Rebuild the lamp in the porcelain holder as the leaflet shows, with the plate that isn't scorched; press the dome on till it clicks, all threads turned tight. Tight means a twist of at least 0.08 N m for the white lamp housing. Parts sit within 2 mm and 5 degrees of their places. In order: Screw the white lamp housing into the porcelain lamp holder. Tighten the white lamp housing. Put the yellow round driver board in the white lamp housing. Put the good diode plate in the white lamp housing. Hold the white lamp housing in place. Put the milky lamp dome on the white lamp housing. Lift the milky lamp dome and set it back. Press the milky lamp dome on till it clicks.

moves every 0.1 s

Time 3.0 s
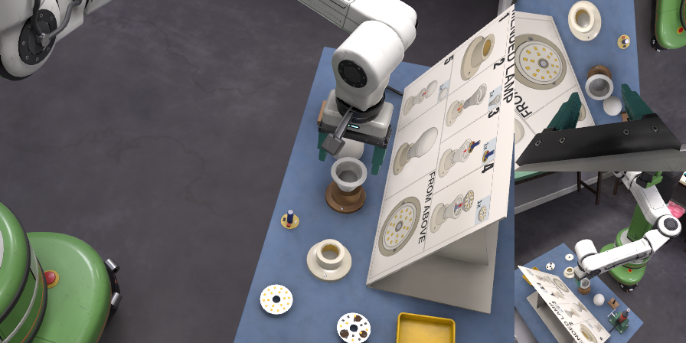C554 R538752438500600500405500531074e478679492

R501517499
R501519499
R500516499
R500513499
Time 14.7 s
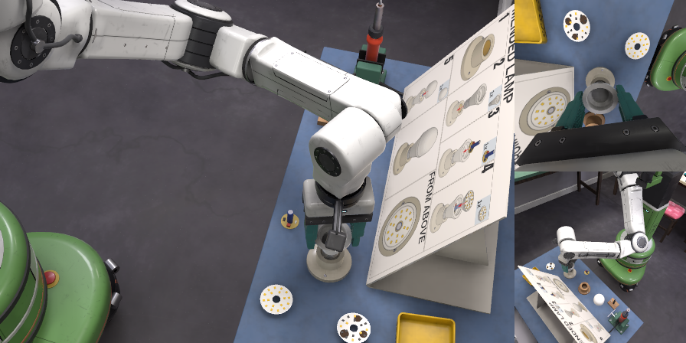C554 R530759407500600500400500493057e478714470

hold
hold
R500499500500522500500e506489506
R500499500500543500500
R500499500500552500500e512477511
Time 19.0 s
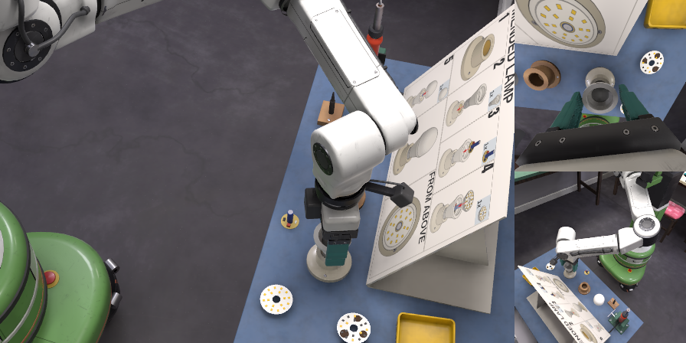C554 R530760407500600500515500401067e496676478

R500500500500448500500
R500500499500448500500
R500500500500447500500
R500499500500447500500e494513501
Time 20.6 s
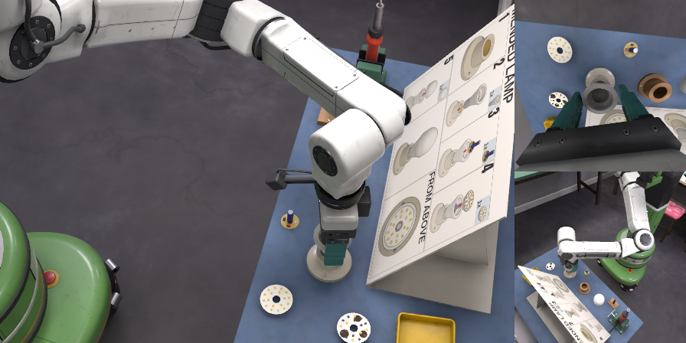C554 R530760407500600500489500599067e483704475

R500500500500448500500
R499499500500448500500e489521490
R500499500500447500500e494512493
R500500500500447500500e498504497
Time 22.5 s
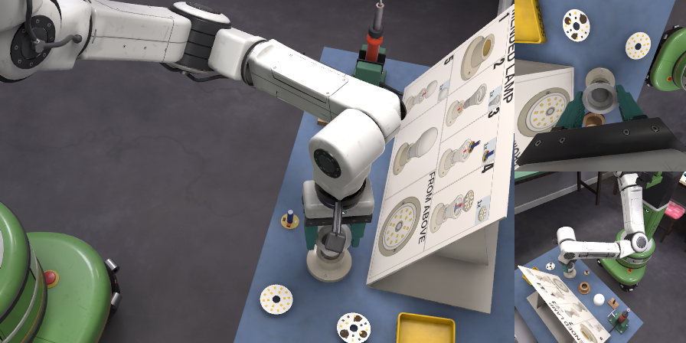C554 R530760407500600500400500493057e477715470

hold
R500498500500522500500
R500498500500545500500e511480511
R500498500500554500500
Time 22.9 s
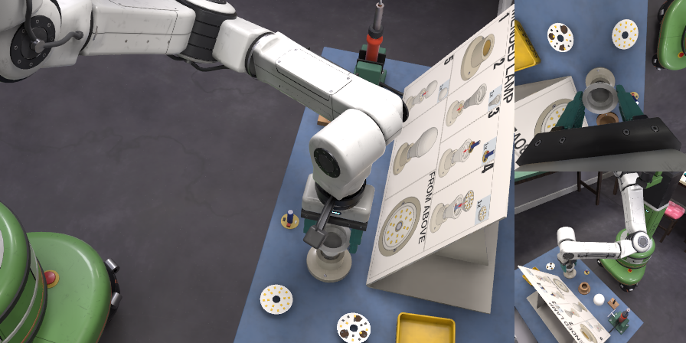C554 R530760407500600500406500534057e479711472

R500498500500554500500
R500498500500554500500e512477509
R500498500500554500500
R500498500500554500500e512476507
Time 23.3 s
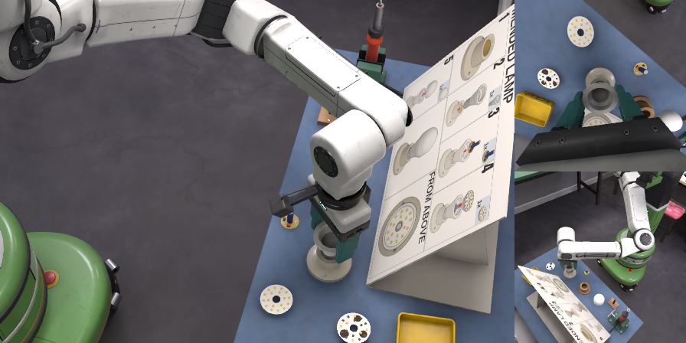C554 R530760407500600500459500591057e484702476

R500498500500554500500
R500498500500554499500
R500498500500554499500e510478504
R500498500500554500500
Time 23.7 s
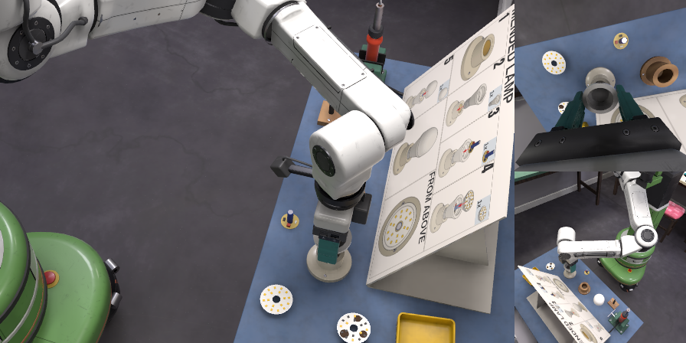C554 R530760407500600500536500593057e488693478

R500498500500554500500
R500498500500555500500
R500498500500555500500e509480501
R500498500500554499500
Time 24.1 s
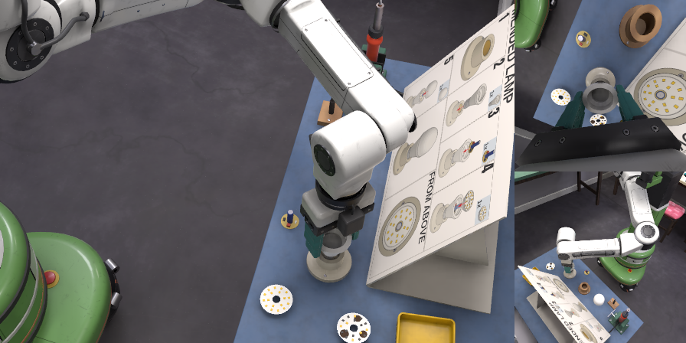C554 R530761407500600500592501538057e492685478

R500498500500554499500
R500498500500554499500e508483498
R500498500500554500500
R500498500500554500500
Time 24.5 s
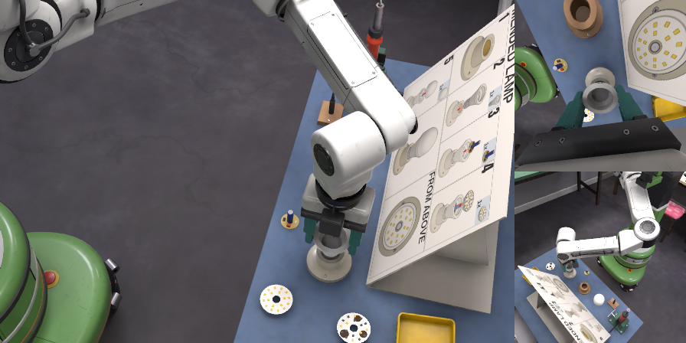C554 R530761407500600500592500461057e495679478

R500498500500555499500
R500498500500555499500e507484497
R500498500500554500500
R500498500500554500500
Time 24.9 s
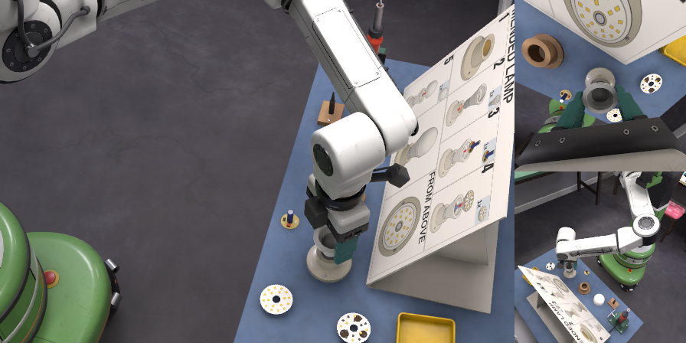C554 R530761407500600500536500407057e497673477

R500498500500554500500
R500498500500554499500e505487497
R500498500500553499500e503492498
R500498500500544500500
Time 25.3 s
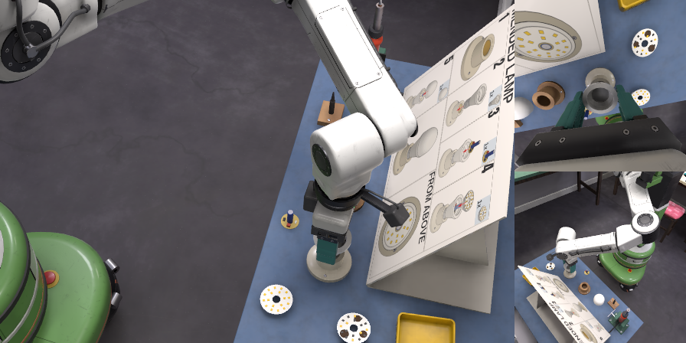C554 R530761407500600500461500408057e499669476

R500498500500533500500
R499499500500524500500
R499499500500518500507e498503502
R499499500500510500505
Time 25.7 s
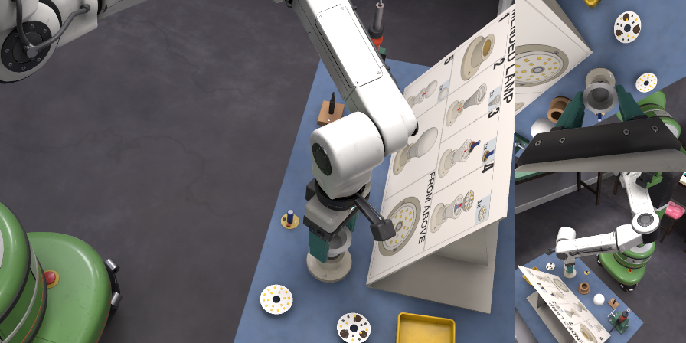C554 R530760407500600500434500425058e499669476

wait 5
R500500500500501500511
hold
hold
hold
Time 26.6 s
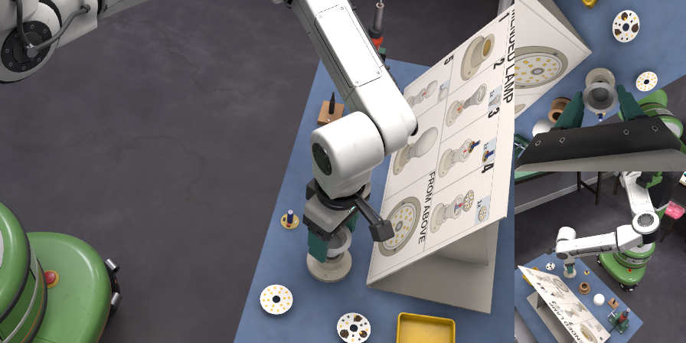C554 R530760407500600500433500425064e499670476

hold
hold
hold
hold
R499487500e497499504
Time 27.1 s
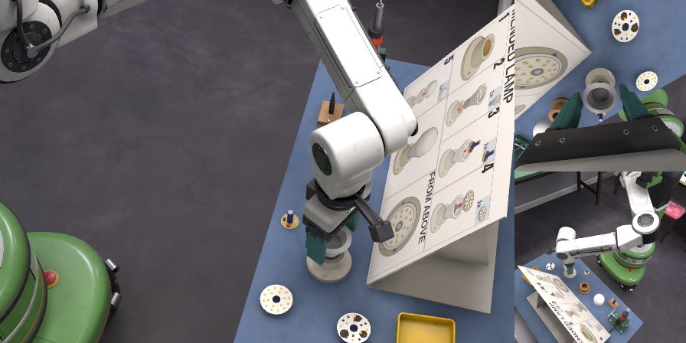C554 R530760407500600500433500426068e499670476

R496475501500500500472e493497509
R484473507500496497500e484498518
R472479513501491493500e476501525
R468491515501484486500e472505527
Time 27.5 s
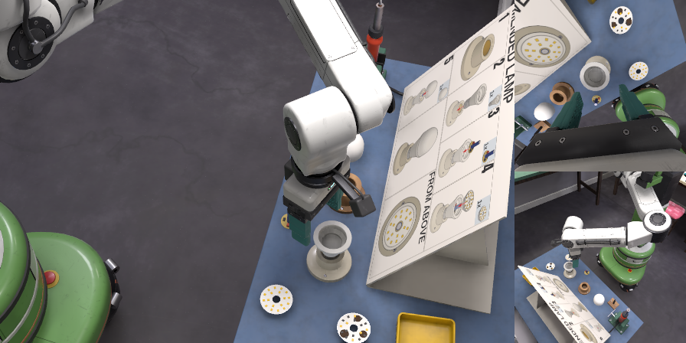C554 R522750410508600501440505420062e492669483

R471502515499479482500e471510523
R476508515497476480500e468520521
R480510515496475479500
R483511516494476478500
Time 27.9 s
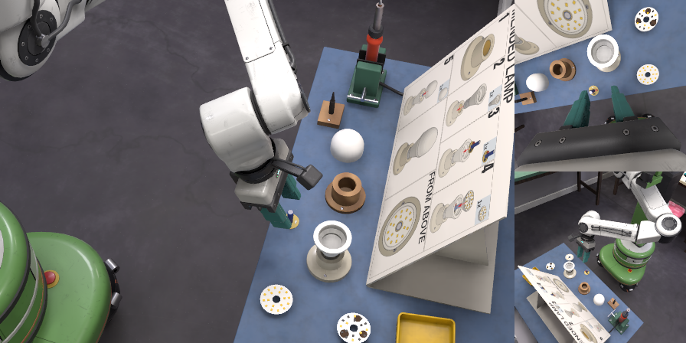C554 R512754417537593504475514404040e478677493

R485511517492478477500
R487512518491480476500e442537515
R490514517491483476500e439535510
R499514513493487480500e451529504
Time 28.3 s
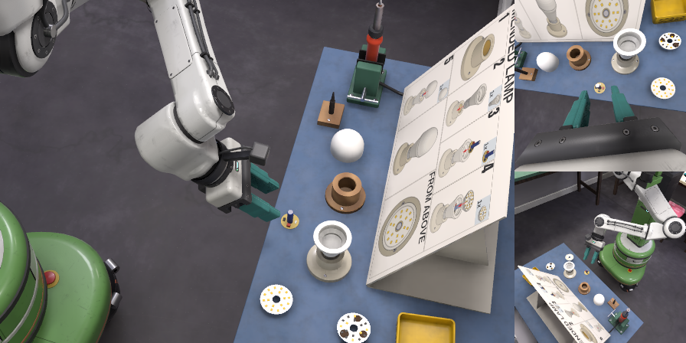C554 R507759424564576507505504400040e455692499

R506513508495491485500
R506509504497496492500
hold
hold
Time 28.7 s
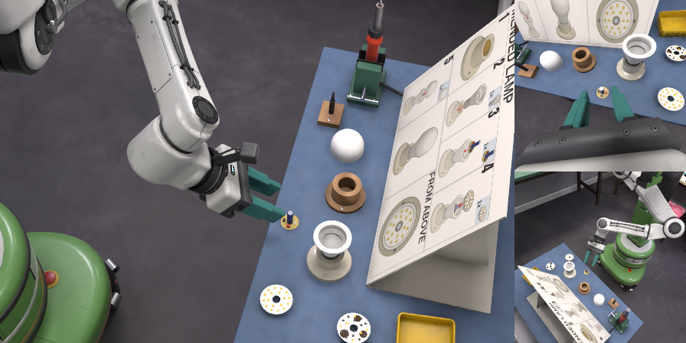C554 R509762425571570508511499401040e446697499

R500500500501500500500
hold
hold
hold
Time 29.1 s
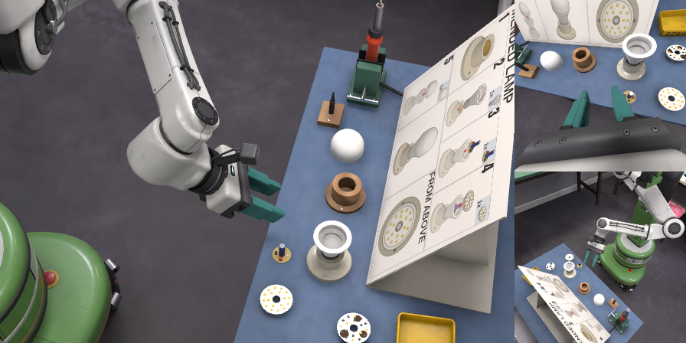C554 R509762425571569508511500401040e447697499

hold
hold
hold
R498501495500512503500
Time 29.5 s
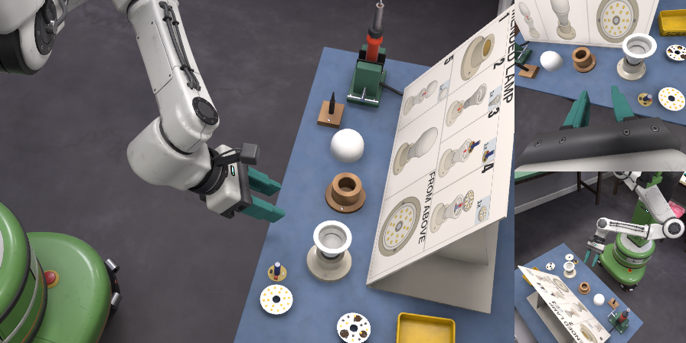C554 R509763425571570507509500400040e447697499

R496502490501524506500
R496502488501529506500e526449513
R496502488499531504500e522449509
R495501489498531501500
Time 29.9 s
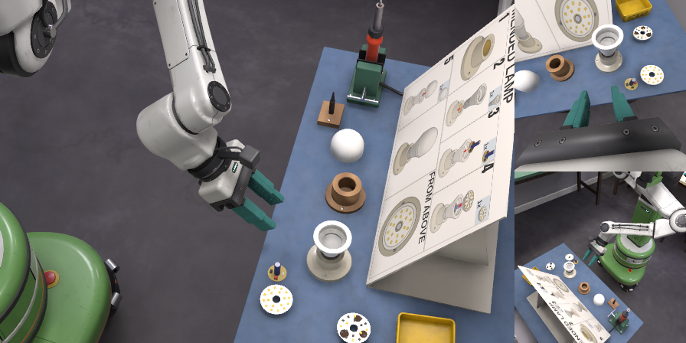C554 R508764420563574478467500405040e456679503

R495501489498531499500
R497502489498530497500
R498502489497527495500e502484502
R498501493497517497500e494496503
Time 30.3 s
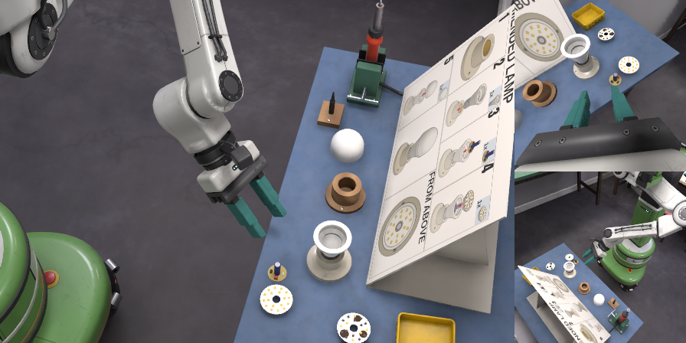C554 R506764416553570452433500426040e461666504

Re495500502
R500500500500501500500
hold
R500499498
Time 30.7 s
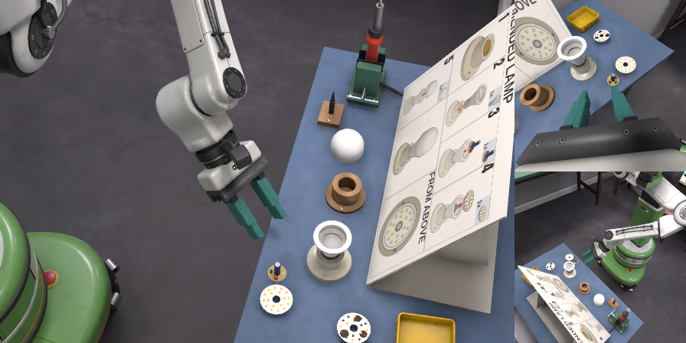C554 R506764415552570451431500427040e460666504

R498496489
R495493479
R496495477
R499499481
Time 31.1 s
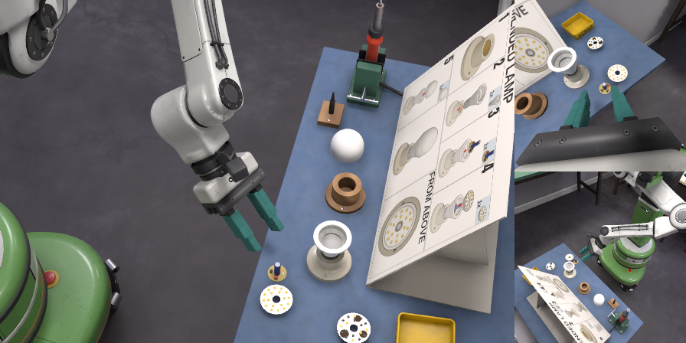C554 R505763408552570451431500427040e464668502

R500501488
R500500495500500499500
hold
hold
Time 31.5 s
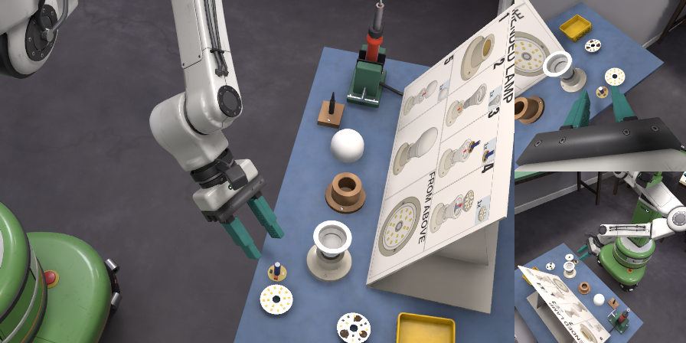C554 R505763406553569451431500427040e466671501

R505506496
R510513491
R511514489
R509512491500500500467
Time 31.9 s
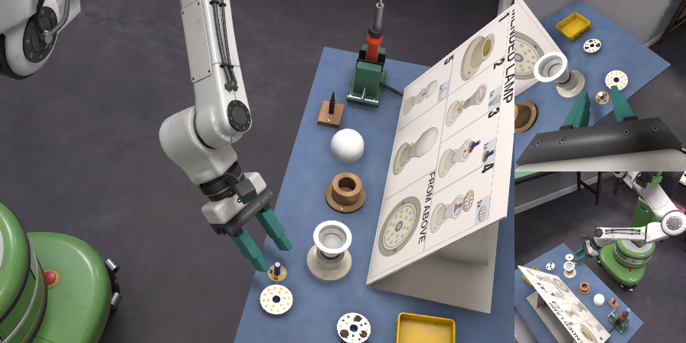C554 R509767402552569451431500427040e469676498

R508510494
R506508495
R503504497
R501502498
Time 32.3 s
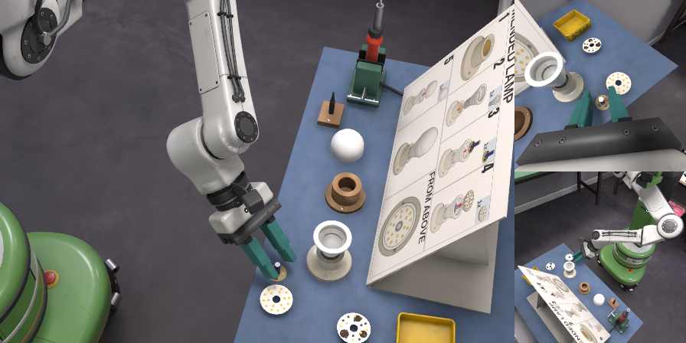C554 R511770400552569451431500427026e472679496

hold
hold
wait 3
R500499500500500500497
hold
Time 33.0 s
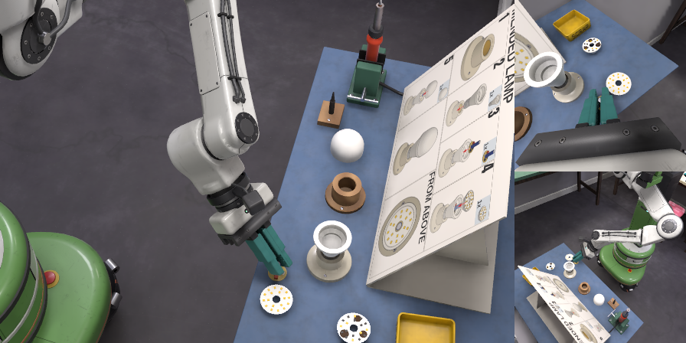C554 R511770400552569451431500427009e472679496

hold
R500500500
hold
hold
R500501500
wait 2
R501486500
R502471500500499501500
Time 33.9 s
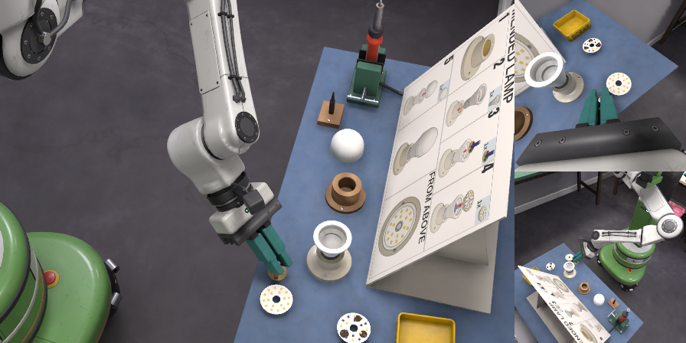C554 R511769400553569451431500427009e473677496

R507459499500495501500e501477505
R514454499500490501500e490490508
R523455505501485500500e489496508
R530462510501483500500e498495502
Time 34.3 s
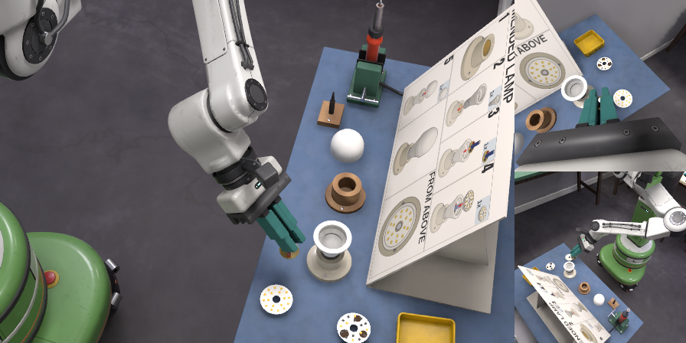C554 R517750401558570459442500419009e471671499

R536478512500484499500e504499498
R537493511499487499500e506505496
R527507508499491499500
R515515505500495499500
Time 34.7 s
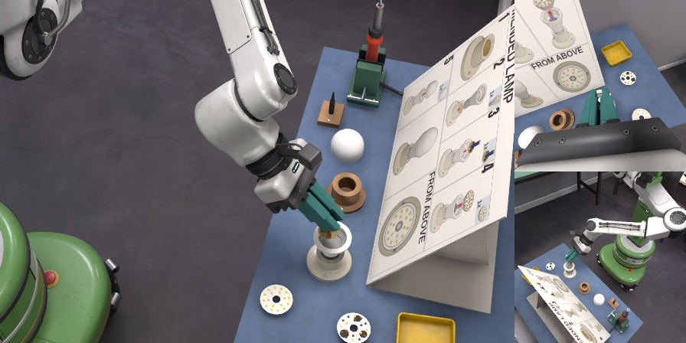C554 R531746405565570470458500409009e473672497

R505512502500497499500
hold
R499500500500500500500
hold
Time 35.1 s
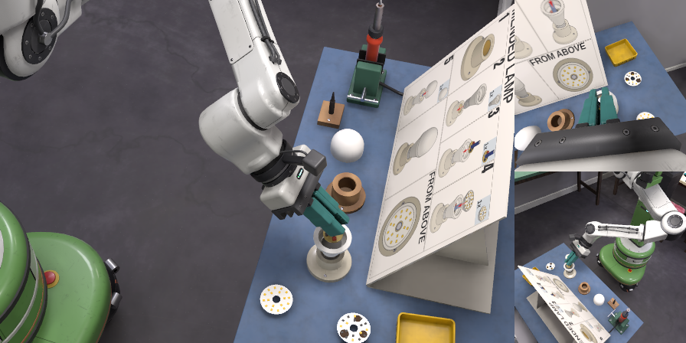C554 R532749406566569472461500408009e473675497

R500500500
R500501500
R500502500
R500503500
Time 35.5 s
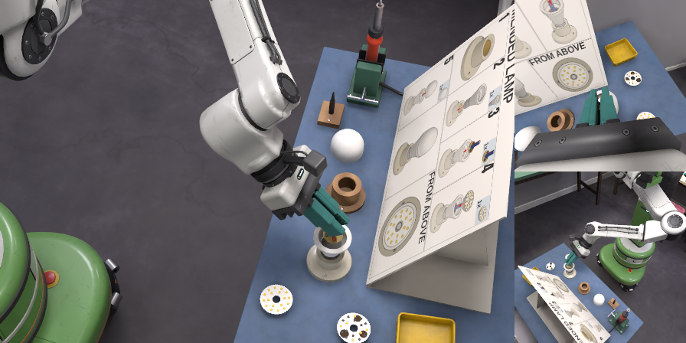C554 R532750406566569471460500408009e473675497

R500505500
R500506500
R500505500
R499505500
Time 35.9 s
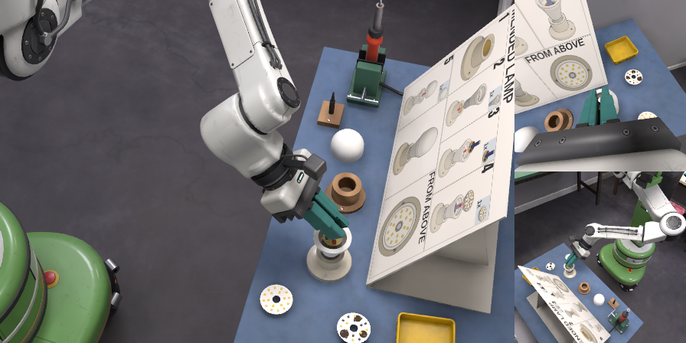C554 R532752406566569471460500408009e473677496

R499505500
R500505500
R500505500
R500505500
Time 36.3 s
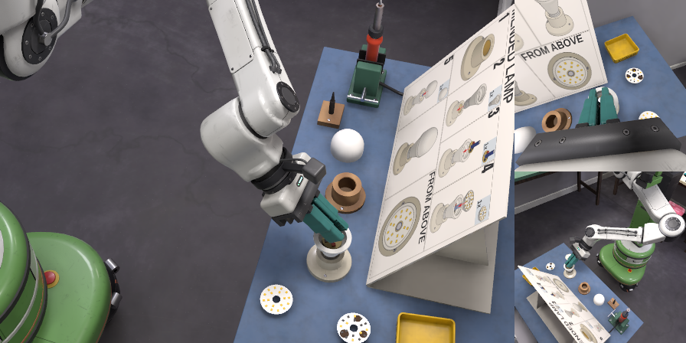C554 R532754406566569471460500408009e472679496

R500505500
R500503500
R500500500
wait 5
R500500500500500500508
hold
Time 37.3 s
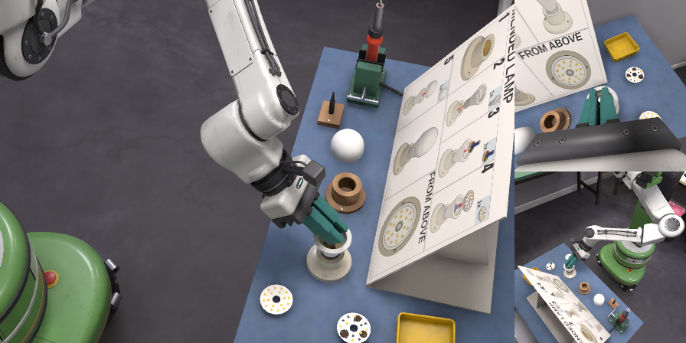C554 R532755406566569471460500408009e472679496

hold
hold
hold
hold
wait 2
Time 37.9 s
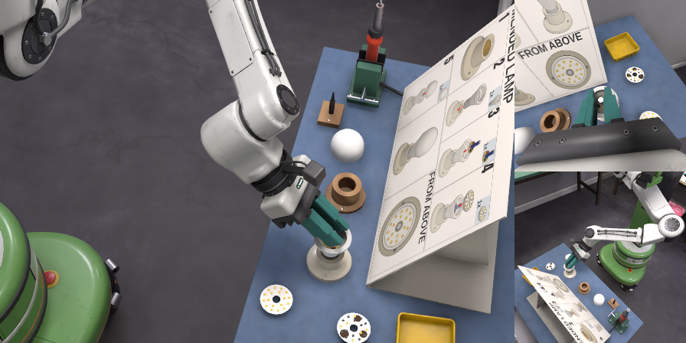C554 R532755406566569471460500408017e472679496

R499487500
R496475499500500500540
R483478497500500500540
R469491494500500500540
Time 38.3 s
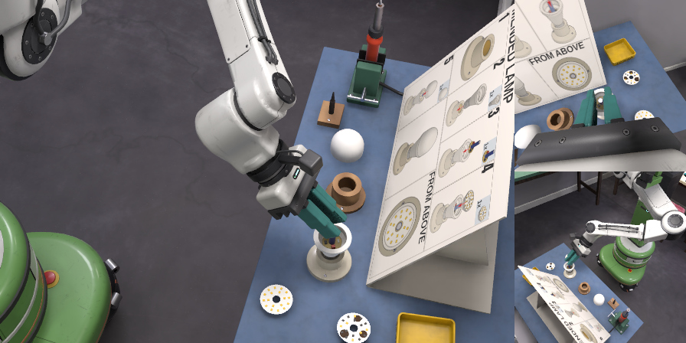C554 R529748405566569471460500408017e472675497

R462507491500500500540e482525503
R461520489500500500537
R461526485501500501500
R462525481501500502500
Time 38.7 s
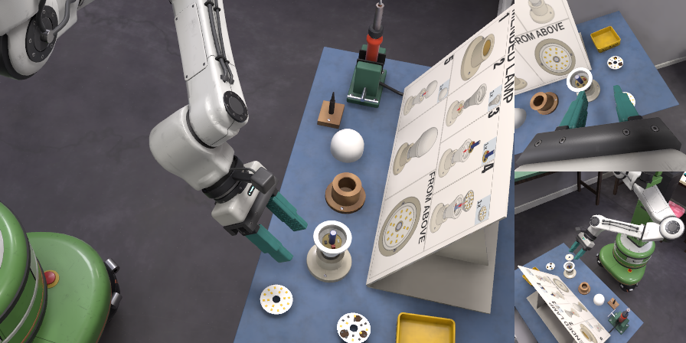C554 R513755401566570472460500408053e465688497

R468522480
R476518481500500499500e489534487
R489516485e492527488
R501515490
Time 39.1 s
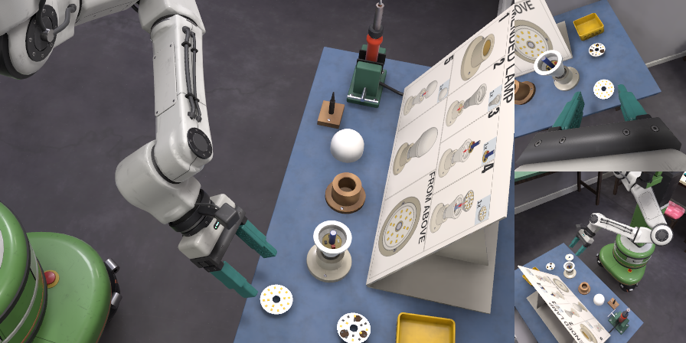C554 R503763393566570472460500408063e462702491

R504510495499500500500
hold
R500500500500500500500
hold
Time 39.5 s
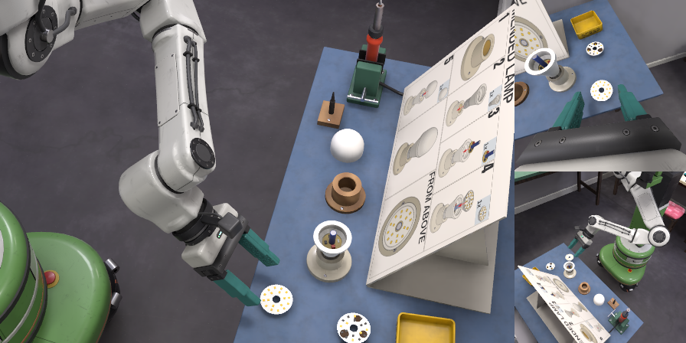C554 R504766391566570471460500408063e462703490

R501501499
R505506497
R511511495
R512513494
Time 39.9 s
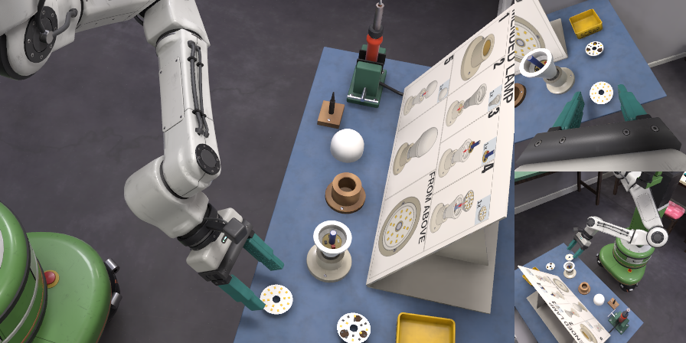C554 R506768390566570471460500408063e464704488

R511511495
R509509496
R507507497500500500481
R504504498
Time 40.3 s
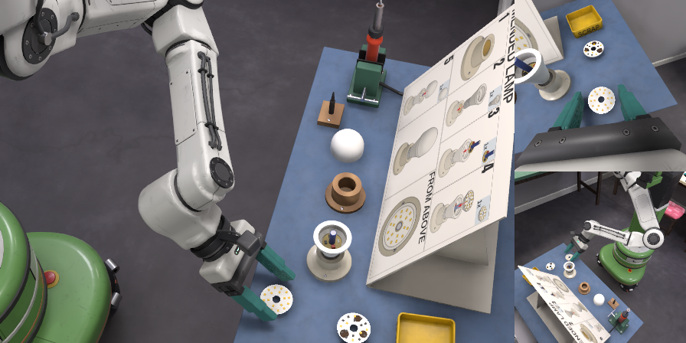C554 R510773388566570471460500408063e466706486

R502502499
hold
hold
hold
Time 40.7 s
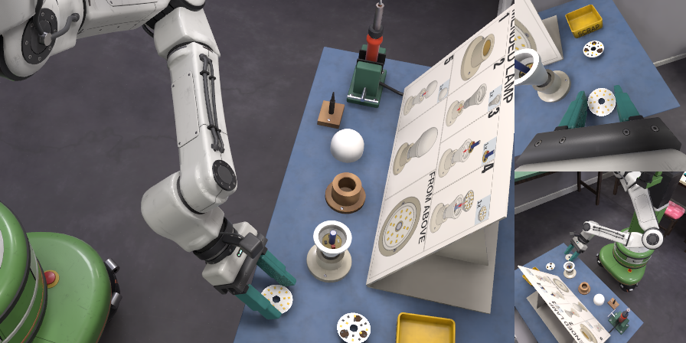C554 R511773388566570471460500408050e467707485

hold
hold
hold
R501484501e499496504
R502468504
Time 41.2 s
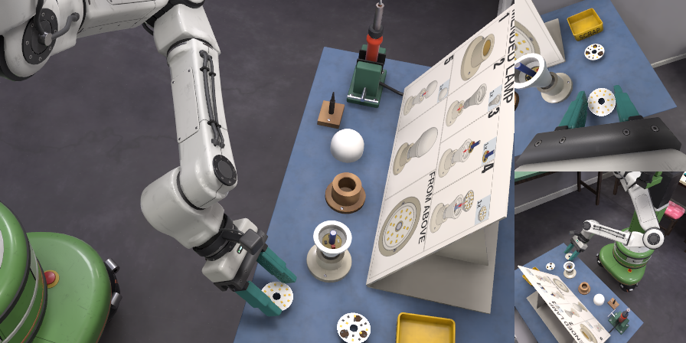C554 R511769389566570471460500408049e466706486

R508457510
R516454516e509464516
R525456521
R531462524
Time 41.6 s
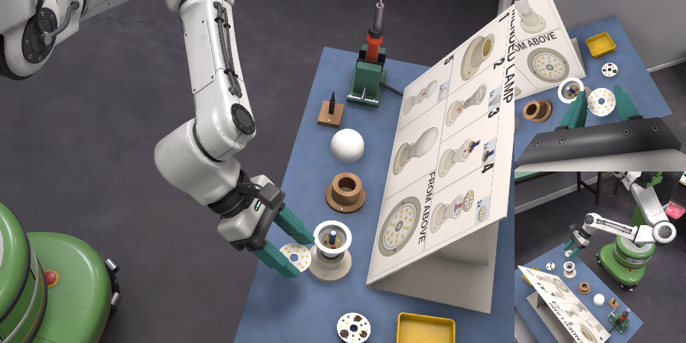C554 R519750396566570472460500408049e470692492

R535475525
R534487524e500468511
R526502519e497485506
R515511512e497498502
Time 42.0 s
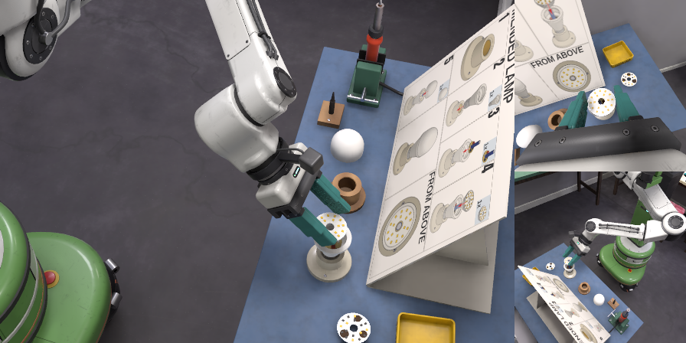C554 R531747405566570471460500408049e471677497

R506510505e498503500
R502504502e498503500
R500501500e500501499
Re501500499
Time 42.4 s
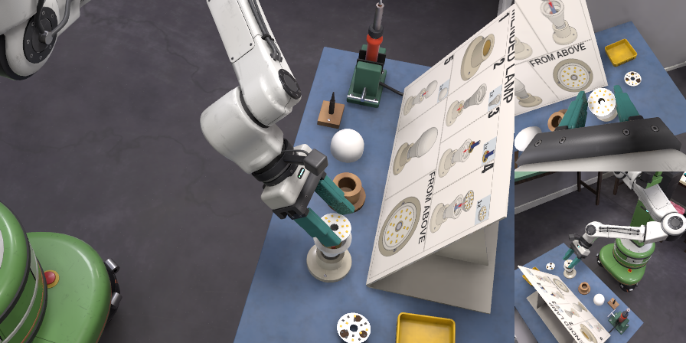C554 R532749406566570471460500408049e470678497

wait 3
R500500500
R500501500
R499503500
R499504500
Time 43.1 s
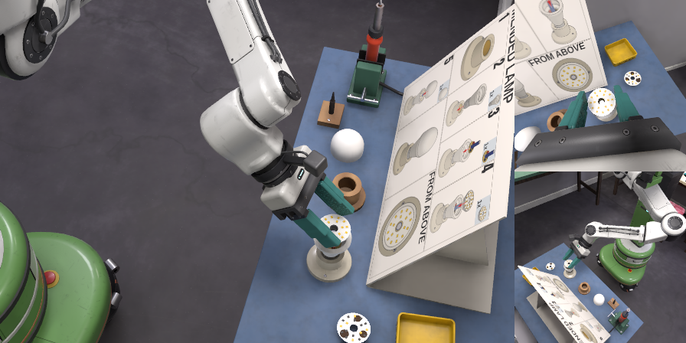C554 R532750406566570471460500408049e471679497

R500505500
R500505500
R500504500
R500504500
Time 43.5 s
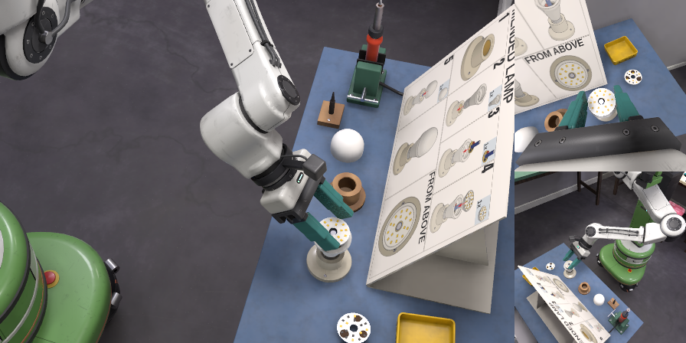C554 R532752406566570471460500408049e470680497

R500505500500499500500
R500505500
R500504500
R500504500
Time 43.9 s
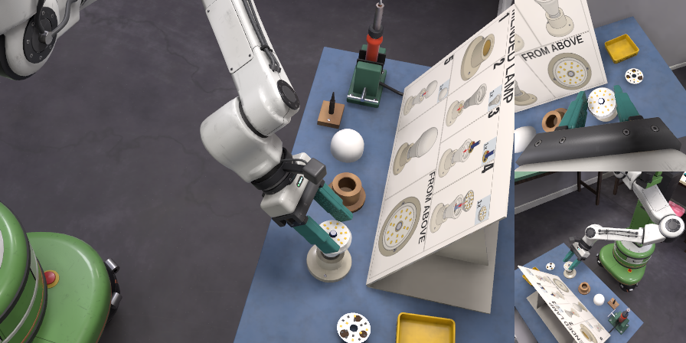C554 R532754406566570472461500408049e470682496

R500504500
hold
R500500500
hold
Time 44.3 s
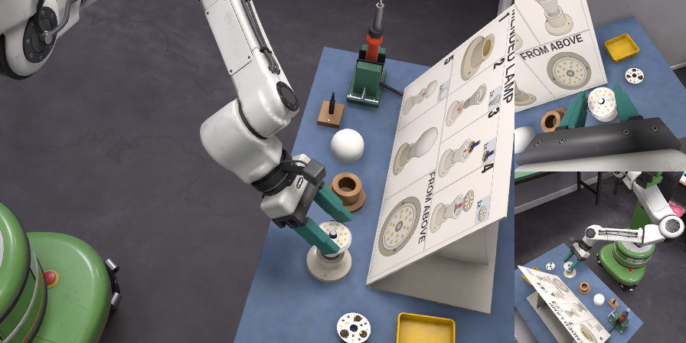C554 R532754406566569472461500408049e470682496

hold
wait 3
R499500500500500500511
hold
hold
